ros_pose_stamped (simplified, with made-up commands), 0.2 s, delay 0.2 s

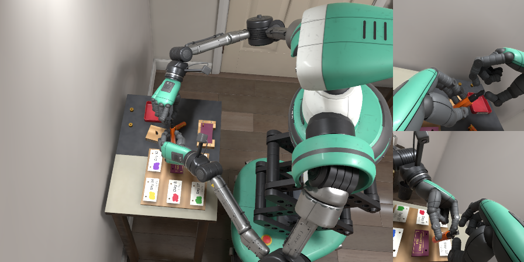R 507 -25 851, -7 43 -90, 37 85 38, 11, tips 17 29 106, 18 66 108, 6 44 74, -10 40 66, -21 39 59. L 498 0 821, 15 -87 -46, -98 -17 0, 10, tips 15 -32 126, 24 -58 126, 6 -57 126, -10 -43 57, -21 -39 54. Base. Camera 381 687 1988, 3 -52 -85, -99 -11 4
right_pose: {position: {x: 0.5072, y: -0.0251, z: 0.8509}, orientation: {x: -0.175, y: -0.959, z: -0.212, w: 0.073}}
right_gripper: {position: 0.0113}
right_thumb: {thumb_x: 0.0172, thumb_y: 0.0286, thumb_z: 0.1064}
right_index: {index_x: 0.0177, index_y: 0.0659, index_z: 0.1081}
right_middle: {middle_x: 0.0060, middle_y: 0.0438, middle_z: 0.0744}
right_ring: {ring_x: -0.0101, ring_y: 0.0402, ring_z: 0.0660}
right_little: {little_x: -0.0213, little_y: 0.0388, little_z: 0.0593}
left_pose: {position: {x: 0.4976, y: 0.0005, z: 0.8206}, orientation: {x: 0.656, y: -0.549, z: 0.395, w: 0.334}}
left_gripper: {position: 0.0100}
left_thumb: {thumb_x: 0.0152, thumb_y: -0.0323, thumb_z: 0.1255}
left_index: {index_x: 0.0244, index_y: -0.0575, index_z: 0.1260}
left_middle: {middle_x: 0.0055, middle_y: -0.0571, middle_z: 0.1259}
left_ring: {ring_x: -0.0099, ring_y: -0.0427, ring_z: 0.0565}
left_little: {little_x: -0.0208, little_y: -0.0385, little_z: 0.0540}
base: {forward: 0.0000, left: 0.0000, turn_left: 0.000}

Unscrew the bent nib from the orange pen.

right_pose: {position: {x: 0.5036, y: -0.0263, z: 0.8501}, orientation: {x: -0.501, y: -0.834, z: -0.176, w: 0.148}}
right_gripper: {position: 0.0114}
right_thumb: {thumb_x: 0.0172, thumb_y: 0.0285, thumb_z: 0.1064}
right_index: {index_x: 0.0177, index_y: 0.0658, index_z: 0.1080}
right_middle: {middle_x: 0.0060, middle_y: 0.0439, middle_z: 0.0746}
right_ring: {ring_x: -0.0101, ring_y: 0.0402, ring_z: 0.0655}
right_little: {little_x: -0.0210, little_y: 0.0389, little_z: 0.0586}
left_pose: {position: {x: 0.4975, y: 0.0006, z: 0.8203}, orientation: {x: 0.656, y: -0.549, z: 0.395, w: 0.334}}
left_gripper: {position: 0.0000}
left_thumb: {thumb_x: 0.0171, thumb_y: -0.0557, thumb_z: 0.1174}
left_index: {index_x: 0.0213, index_y: -0.0467, index_z: 0.1220}
left_middle: {middle_x: 0.0050, middle_y: -0.0443, middle_z: 0.1190}
left_ring: {ring_x: -0.0101, ring_y: -0.0421, ring_z: 0.0565}
left_little: {little_x: -0.0205, little_y: -0.0392, little_z: 0.0541}
base: {forward: 0.0000, left: -0.0001, turn_left: 0.000}
